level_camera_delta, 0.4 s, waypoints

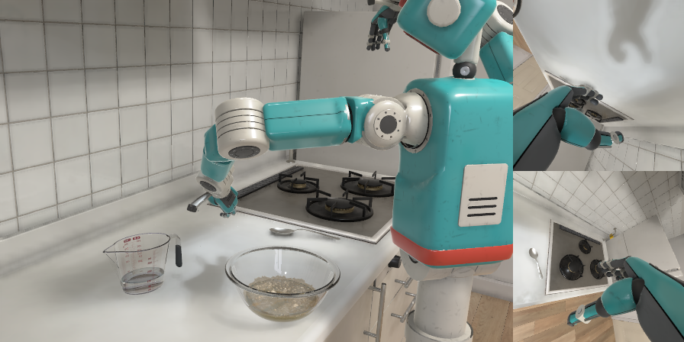R 261 18 1117, 0 100 0, -24 0 97, 63, tips 10 -8 81, 14 69 82, 3 70 83, -8 70 80, -19 69 68. L -82 370 1074, -47 35 81, -76 -63 -16, 47, tips 10 -2 82, 16 -59 83, 5 -60 82, -7 -27 43, -14 -26 39. Camera 504, 1 26 97, 100 -3 0

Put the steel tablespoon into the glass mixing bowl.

R500500501500500500500 L580520592528408394499t500500500i500500500m500500500r500500499l499500499
